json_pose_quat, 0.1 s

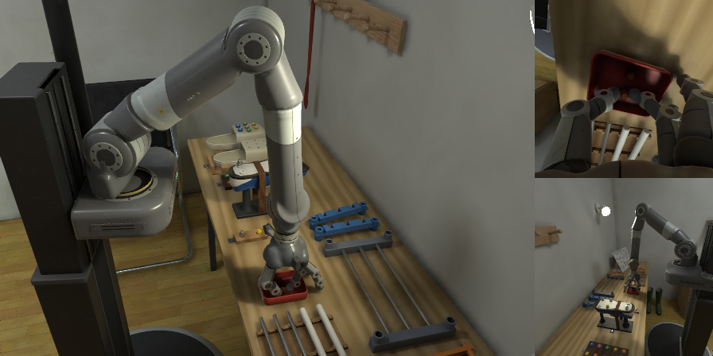R 436 -46 28, 0 0 -100, 93 38 0, 12, tips 0 -18 176, 30 95 176, 0 17 178, -30 95 176. Base. Camera 305 -910 937, 8 84 -54, 100 -8 2
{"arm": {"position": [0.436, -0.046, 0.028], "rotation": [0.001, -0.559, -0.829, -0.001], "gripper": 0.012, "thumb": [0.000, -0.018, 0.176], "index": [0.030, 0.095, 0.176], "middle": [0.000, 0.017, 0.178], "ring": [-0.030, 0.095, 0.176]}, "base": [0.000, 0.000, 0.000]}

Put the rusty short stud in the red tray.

{"arm": {"position": [0.436, -0.047, 0.029], "rotation": [0.000, -0.556, -0.831, -0.001], "gripper": 0.016, "thumb": [0.000, -0.021, 0.176], "index": [0.030, 0.096, 0.175], "middle": [0.000, 0.020, 0.178], "ring": [-0.030, 0.094, 0.176]}}
